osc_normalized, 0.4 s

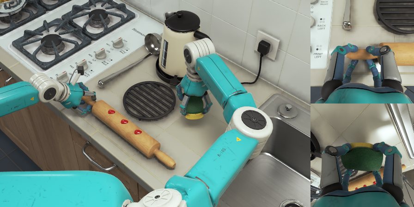R 571 -382 1007, 6 2 -100, -77 63 -3, 69, tips 0 -41 123, 41 0 123, 0 41 124, -41 0 124. L 657 -43 943, 47 -48 -74, -13 -87 47, 31, tips 0 21 122, 23 0 123, 0 -24 123, -21 0 122. Camera -344 -261 1964, 69 0 -72, -1 -100 -1

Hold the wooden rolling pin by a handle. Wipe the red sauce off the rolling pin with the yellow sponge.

[-0.202, 0.254, 0.012, 0.043, -0.011, -0.417, 0.15, 0.000, 0.000, 0.000, 0.009, 0.000, 0.001, 0.000, 0.000, 0.000, 0.000, 0.000, 0.000, 0.000, 0.000, 0.000, 0.000, 0.000, 0.000, 0.74, 0.000, 0.000, 0.000, 0.000, 0.000, 0.000, 0.000, 0.000, 0.000, 0.000, 0.000, 0.000]
